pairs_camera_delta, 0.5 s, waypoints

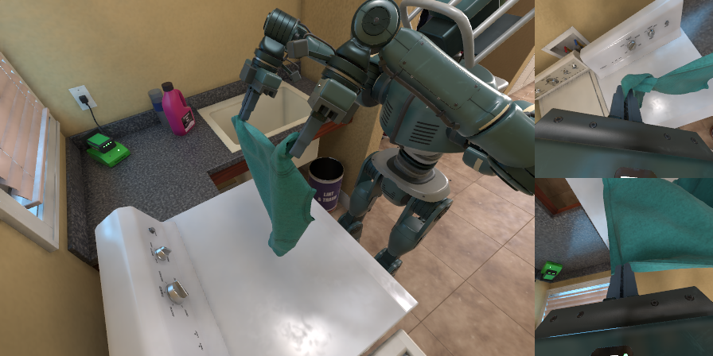R -59 -164 634, -42 79 44, 48 61 -63, 2. L 53 -51 432, -48 79 37, 9 -38 92, 3. Base. Camera 1686, -8 -70 -71

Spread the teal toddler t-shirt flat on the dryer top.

R: position x=-71 y=+34 z=-20 rotation rx=-2.6 ry=-3.3 rz=+3.6 grip=-2 | L: position x=-72 y=+38 z=-19 rotation rx=-0.1 ry=+1.1 rz=-0.3 grip=+2 | base forward=+0 left=+0 turn_left=+0.0
